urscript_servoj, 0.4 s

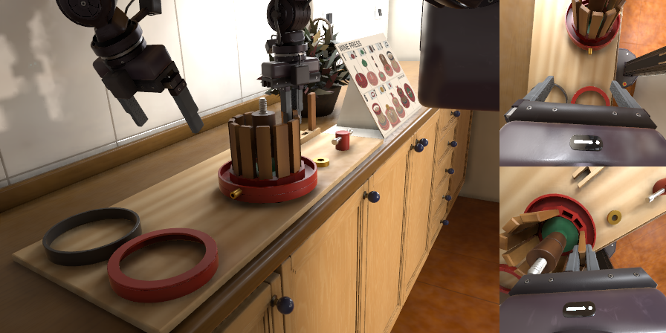R joints 118 27 -118 115 -67 16 25, 419 -93 149, 1 0 -100, -50 -87 0, 11. L joints 129 59 -129 107 -57 35 -126, 478 207 217, 0 -46 -89, -100 -1 0, 110. Torso joints 819. Base. Camera 12 644 360, 55 -76 -35, -83 -56 -7
servoj([2.0587, 0.4763, -2.0624, 2.0055, -1.1627, 0.2745, 0.4285]) # right
rq_move(229) # right
servoj([2.2558, 1.0267, -2.2542, 1.8715, -1.0008, 0.6120, -2.2057]) # left
rq_move(0) # left
set_torso([0.819])
set_base([0.000, 0.000, 0.0000])

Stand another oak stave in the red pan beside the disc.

servoj([2.0389, 0.4686, -2.0710, 1.9981, -1.1528, 0.2559, 0.4281]) # right
rq_move(192) # right
set_base([0.000, 0.000, 0.0003])
